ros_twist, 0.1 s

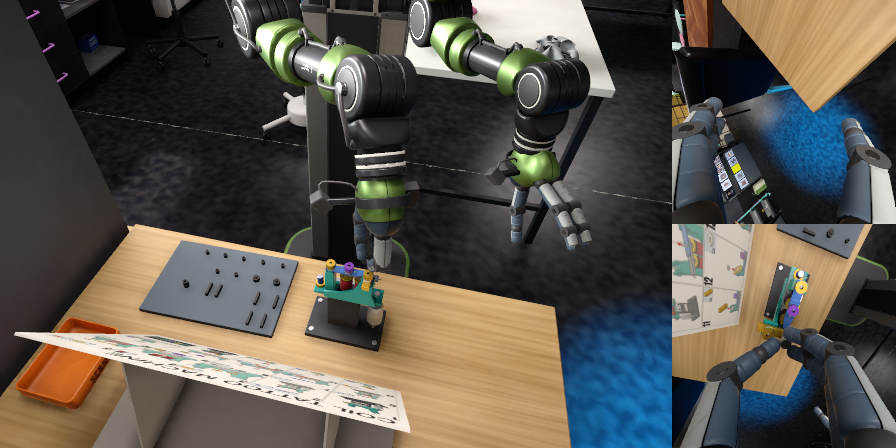R 547 138 1053, -4 -3 -100, -93 -37 5, 5, tips 0 -13 146, 12 8 147, -12 10 147. L 413 404 1008, 61 33 -72, -63 -34 -69, 126, tips 0 75 145, 12 -74 147, -12 -74 147. Base. Camera 952 165 1533, -68 -13 -72, -20 98 1

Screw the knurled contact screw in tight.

right_twist: {linear: {x: -0.005, y: 0.004, z: 0.000}, angular: {x: 0.02, y: 0.00, z: -0.16}}
right_gripper: {position: 0.002}
right_thumb: {thumb_x: 0.000, thumb_y: 0.026, thumb_z: -0.005}
right_index: {index_x: 0.000, index_y: 0.000, index_z: 0.000}
right_middle: {middle_x: 0.000, middle_y: 0.011, middle_z: -0.003}
left_twist: {linear: {x: 0.000, y: 0.000, z: 0.000}, angular: {x: 0.00, y: 0.00, z: 0.00}}
left_gripper: {position: 0.126}
left_thumb: {thumb_x: 0.000, thumb_y: 0.000, thumb_z: 0.000}
left_index: {index_x: 0.000, index_y: 0.000, index_z: 0.000}
left_middle: {middle_x: 0.000, middle_y: 0.000, middle_z: 0.000}
cmd_vel: {linear: {x: 0.000, y: 0.000}, angular: {z: 0.00}}
